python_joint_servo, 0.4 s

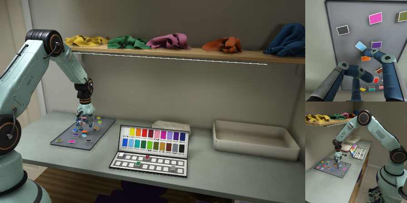R joints 0 39 93 0 41 -61, 526 -4 879, -1 0 -100, 48 88 -1, 46, tips 0 28 102, 28 16 147, -28 16 147. Torso joints 289. Base. Camera -494 -592 1476, 91 20 -36, 22 -98 2
arm.servo_j([0.006, 0.684, 1.626, -0.004, 0.720, -1.069])
arm.gripper.move(0.046)
arm.move_thumb(0.000, 0.028, 0.102)
arm.move_index(0.028, 0.016, 0.147)
arm.move_middle(-0.028, 0.016, 0.147)
torso.move(0.289)
base.move(0.000, 0.000, 0.000)

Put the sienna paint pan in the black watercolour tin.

arm.servo_j([-0.104, 0.826, 1.334, -0.013, 0.870, -0.776])
